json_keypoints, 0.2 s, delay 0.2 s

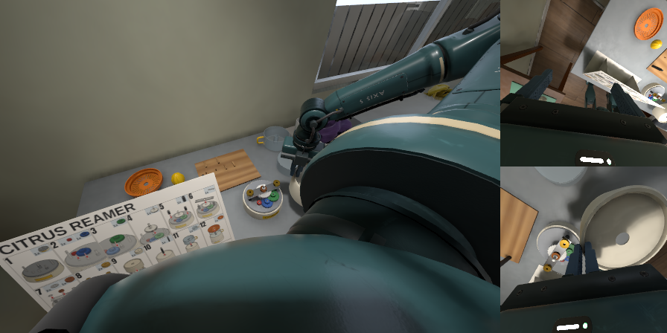R 249 -398 964, 0 0 -100, -86 -52 0, 7. L 505 314 1252, 0 0 -100, 0 -100 0, 110. Base. Head -42 48. Camera 88 -53 1381, 50 -45 -74, -67 -74 0
{"right": {"points": [249.0, -397.6, 1083.7, 261.1, -390.6, 963.8, 237.7, -404.6, 963.7]}, "left": {"points": [505.1, 313.6, 1372.1, 505.2, 248.6, 1252.1, 505.0, 378.6, 1252.1]}, "base": [0.0, 0.0, 0.000], "head": [-0.734, 0.838]}

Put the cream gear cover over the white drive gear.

{"right": {"points": [284.4, -332.4, 1121.7, 293.3, -326.8, 1001.8, 276.2, -337.1, 1001.7]}, "left": {"points": [505.2, 313.7, 1372.1, 505.2, 248.6, 1252.1, 505.1, 378.6, 1252.0]}, "base": [-0.2, 0.0, 0.000]}
